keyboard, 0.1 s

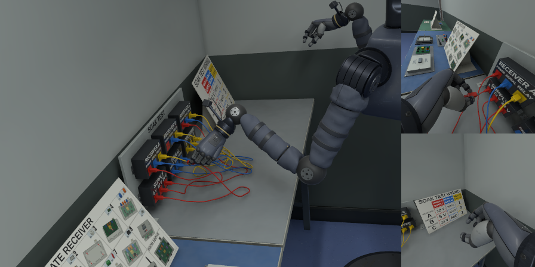R 380 569 1963, -65 75 -11, -39 -21 90, 13, tips 15 27 125, 15 67 125, 6 44 74, -10 40 66, -21 39 59. L -144 768 1405, -62 74 25, 37 0 93, 0, tips 15 -35 124, 17 -56 126, 7 -45 62, -10 -43 56, -22 -42 51. Base. Camera 953, -6 43 90, 99 15 0

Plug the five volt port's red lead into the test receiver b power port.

L> a3 r5 w21 q1 x1
